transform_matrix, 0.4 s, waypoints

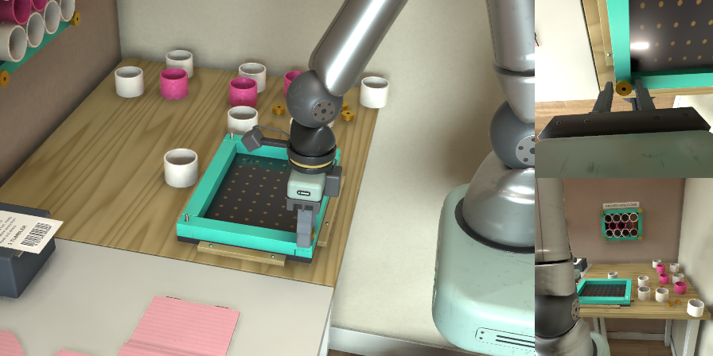R 340 118 53, -1 0 -100, 4 -100 0, 35. Camera 204 1015 747, 18 -81 -55, -97 -23 3
matrix: 0.999 0.036 -0.005 0.340 0.036 -0.999 -0.001 0.118 -0.005 0.000 -1.000 0.053; gripper: 0.035

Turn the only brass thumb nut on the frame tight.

gripper: 0.019
